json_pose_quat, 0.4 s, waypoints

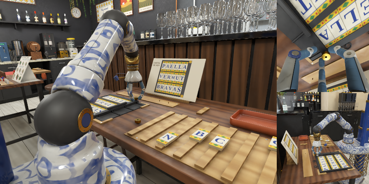R 551 311 28, 0 -1 -100, 91 41 0, 36, tips 0 -27 147, 22 13 146, -24 10 147. Base. Camera -63 -344 291, 68 69 -25, 70 -71 -4
{"arm": {"position": [0.551, 0.311, 0.028], "rotation": [0.004, 0.544, 0.839, -0.003], "gripper": 0.036, "thumb": [0.000, -0.027, 0.147], "index": [0.022, 0.013, 0.146], "middle": [-0.024, 0.010, 0.147]}, "base": [0.000, 0.000, 0.000]}

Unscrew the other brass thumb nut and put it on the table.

{"arm": {"position": [0.565, 0.311, 0.028], "rotation": [0.005, 0.544, 0.839, -0.002], "gripper": 0.038, "middle": [-0.024, 0.013, 0.147]}, "base": [0.000, 0.000, 0.001]}
